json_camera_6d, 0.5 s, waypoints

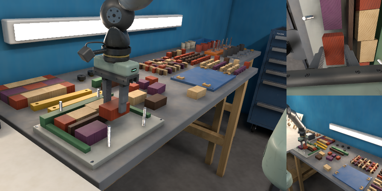R -74 24 631, -7 92 38, -79 -29 54, 43. Base. Camera 351, 7 -92 -38
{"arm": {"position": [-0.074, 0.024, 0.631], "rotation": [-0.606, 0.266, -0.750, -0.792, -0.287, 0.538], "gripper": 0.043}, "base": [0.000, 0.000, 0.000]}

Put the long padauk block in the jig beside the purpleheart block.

{"arm": {"position": [-0.076, 0.030, 0.632], "rotation": [-0.606, 0.263, -0.751, -0.792, -0.288, 0.539], "gripper": 0.033}, "base": [0.000, 0.000, 0.000]}
